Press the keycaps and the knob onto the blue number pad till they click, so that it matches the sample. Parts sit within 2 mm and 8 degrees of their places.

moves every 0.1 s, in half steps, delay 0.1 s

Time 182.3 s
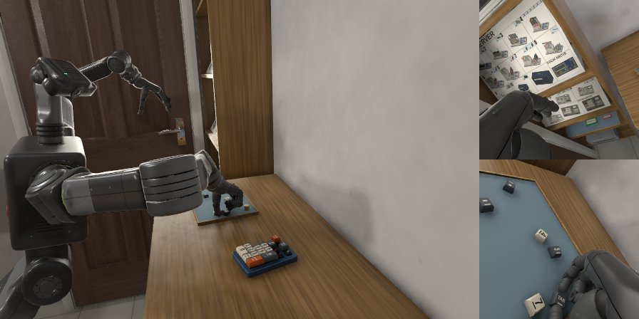C517 R486614460500600500565500576007t518531606i518563608m506543574r490540566l479539560e470549364 L414539549500600500413500451096t515512623i521394624m504394625r487393622l472396602e318513553

Rt500499500i500499500
R498498498t501502497i501496497m500500499r500500499l500500499
Rt501507496i502493495m500500497r500500497l500500497
Rt501510495i502491495l501500497
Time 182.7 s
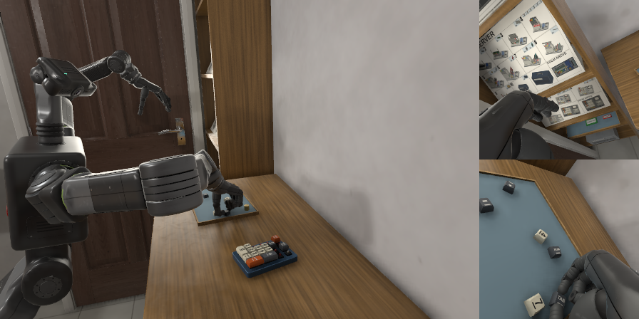C517 R486614460500600500565500576005t518532607i518561608m506543574r490540566l479539559e470549364 L414539549500600500413500451096t515512623i521394624m504394625r487393622l472396602e318513553

Rm500500497r500500497
Rt500511495i501490495m500500497r500500497l501501498
Rm500500497l501500498
Rm500500497r500500497l500500498
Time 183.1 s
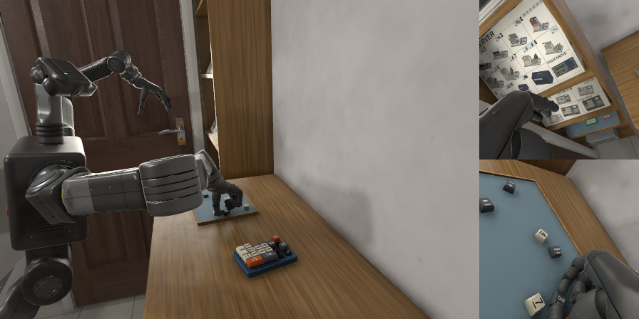C517 R486614460500600500565500576005t518532606i518561608m506543570r490540562l479540556e470549363 L414539549500600500413500451096t515512623i521394624m504394625r487393622l472396602e318513553

R500496500m500500497r500500497l500500498
R500486500
R500474498m500500497r500501498l500501498
R507462485500502500500
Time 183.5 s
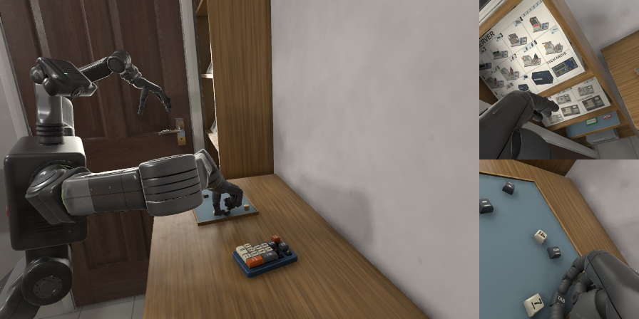C517 R486613460500600500565500576005t517532607i518561608m506543566r490540559l479540554e470548363 L414539549500600500413500451096t515512623i521394624m504394625r487393622l472396602e318513553

R517456470500506500500
R533454449500512500500m500501498r499501498l500501499e473494452
R547458429500518500500e466500443
R556472418500520500500e464512439
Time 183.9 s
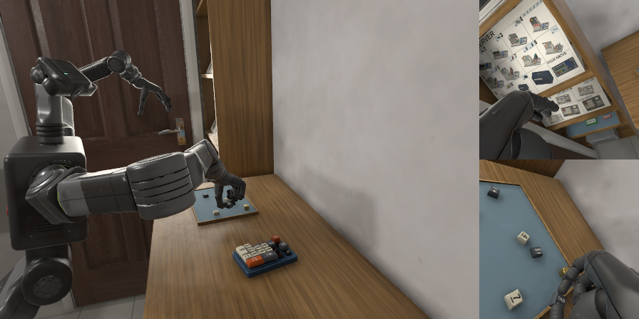C517 R492603452500600500569500572005t517532607i518561608m506544563r490541557l478541552e465547354 L414539549500600500413500451096t515512623i521394624m504394625r487393622l472396602e318513553

R558490416500520500500t501511494m500501500r500502499l500500499e467522447
R560498416500522500500
R558498416500522500500
R558498416500520500500
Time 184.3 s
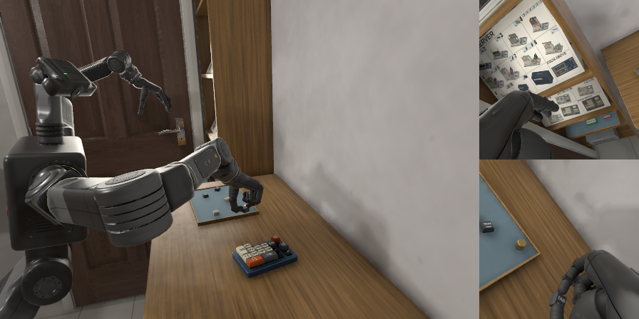C517 R504601434500600500580500560006t517532607i518561608m506545563r490543556l478541551e458552343 L414539549500600500413500451096t515512623i521394624m504394625r487393622l472396602e318513553

R558498416498520500500
R557500418498520500500
R553502425500520500500
R541514442500516498500
